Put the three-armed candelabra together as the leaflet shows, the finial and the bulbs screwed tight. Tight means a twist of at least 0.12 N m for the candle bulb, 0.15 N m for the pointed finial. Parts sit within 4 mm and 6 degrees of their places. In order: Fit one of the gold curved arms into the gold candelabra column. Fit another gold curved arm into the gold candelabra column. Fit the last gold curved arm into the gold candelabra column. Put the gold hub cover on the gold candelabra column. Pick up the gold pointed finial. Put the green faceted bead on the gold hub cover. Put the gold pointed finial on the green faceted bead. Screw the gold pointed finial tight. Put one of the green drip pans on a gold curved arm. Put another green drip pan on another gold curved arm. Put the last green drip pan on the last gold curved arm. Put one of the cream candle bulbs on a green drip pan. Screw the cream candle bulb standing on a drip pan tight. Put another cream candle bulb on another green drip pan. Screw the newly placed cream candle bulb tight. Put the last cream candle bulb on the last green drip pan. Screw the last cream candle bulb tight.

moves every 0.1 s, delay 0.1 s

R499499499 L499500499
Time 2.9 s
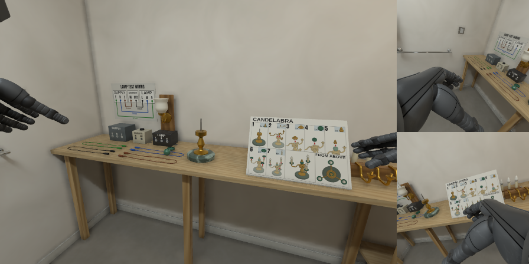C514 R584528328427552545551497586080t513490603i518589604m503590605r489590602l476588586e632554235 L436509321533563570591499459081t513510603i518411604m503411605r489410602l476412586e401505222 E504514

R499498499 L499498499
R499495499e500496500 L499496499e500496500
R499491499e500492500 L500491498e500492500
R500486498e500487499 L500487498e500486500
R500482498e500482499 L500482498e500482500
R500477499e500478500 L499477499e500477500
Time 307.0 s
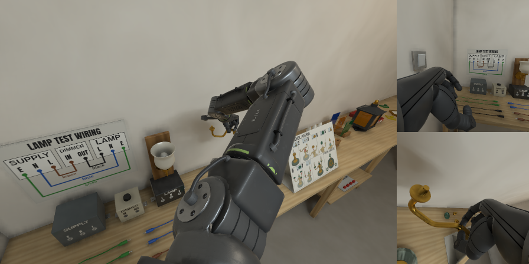C534 R541611418530595494543492590001t514529590i517549594m506536553r493530588l483533544e549531341 L437618198519560577579537451020t513483590i514438591m505464563r492466555l482467550e516607129 E423534

R518519498501523500500
R516520498501523500500
R516521498502523500500
R515522497502523500500
R514522496502524500500
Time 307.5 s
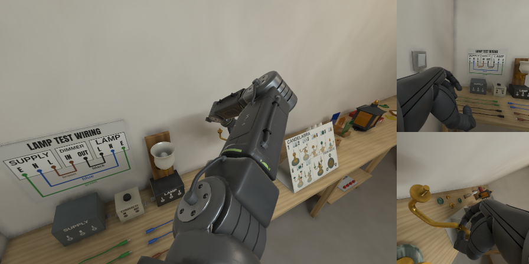C534 R549619417526596486569492572001t514529590i517549594m506536553r493530588l483533544e545537346 L437618198519560577579537451020t513483590i514438591m505464563r492466555l482467550e516607128 E423534

R513522494501524500500
R512522493501523499500
R511522492501523499500
R510522490501523499500
R508522489502523499500
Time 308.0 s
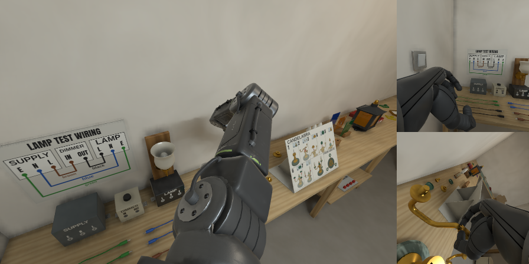C534 R553628415521596480587491548001t514529590i517549594m506536553r493530588l483533544e538546350 L437618198519560577579537451020t513483590i514438591m505464563r492466555l482467550e516607128 E423534

R507521488501522499500
R506519488501521499500
R505516489501518499500
R504512491501514500500
R503508493501510500500r499504502
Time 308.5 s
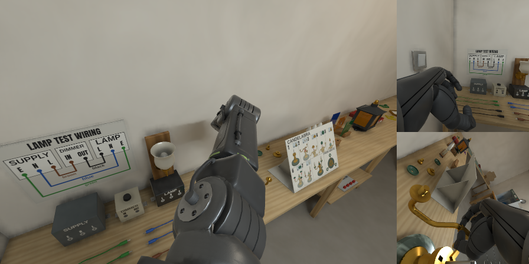C534 R556637411515596475598489519001t514529590i517549594m506536553r493530588l483533544e530555353 L437618198519560577579537451020t513483590i514438591m505464563r492466555l482467550e516607128 E423534

R502504496501506500500i500492495r498506503
hold
Rr497506504
Rr499506505
Rr499504504
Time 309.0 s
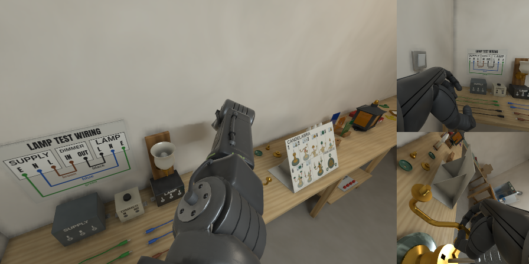C534 R557639409513596475599489510000t514530589i517550594m506536553r491533589l483533544e527558354 L437618198519560577579537451020t513483590i514438591m505464563r492466555l482467550e516607128 E423534

hold
R498501497
R494506493499500499500
R490511489498500499500
R487514487497500499500
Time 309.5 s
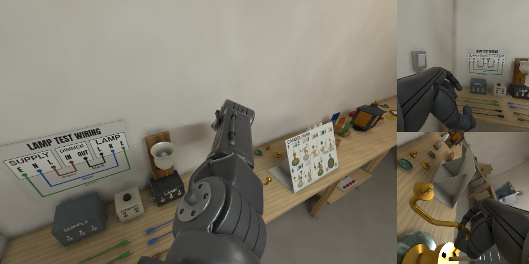C534 R556641408513596474599489510000t514531589i516550594m506536553r491535590l483533544e527558354 L437618198519560577579537451020t513483590i514438591m505464563r492466555l482467550e516607128 E423534

R488515487497500499500
R490516489497501499500
R493516491497501500500
R495516494497500500500
R498512495
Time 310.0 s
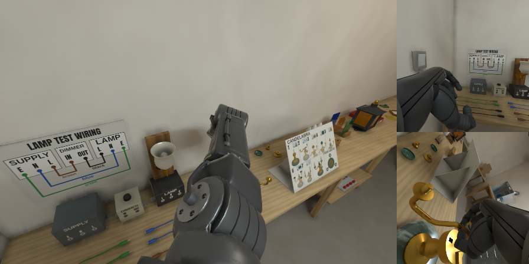C534 R552647404514594470599488510000t514531589i516550594m506536553r491535590l483533544e524561355 L437618198519560577579537451020t513483590i514438591m505464563r492466555l482467550e516607128 E423534

R499507497
hold
hold
hold
R500500499500500500500
R500502498499500500500
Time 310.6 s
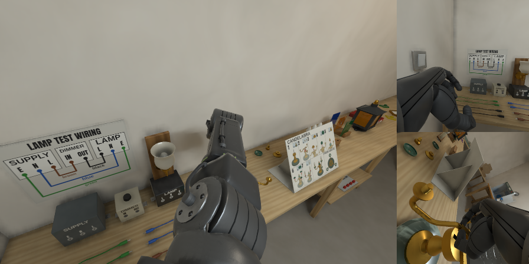C534 R552650403515594468599488511000t514531589i516550594m506536553r491535590l483533544e521564355 L437618198519560577579537451020t513483590i514438591m505464563r492466555l482467550e516607128 E423534

R500504498498500500500
R500504498
R500504499498501500500
R500504498
hold
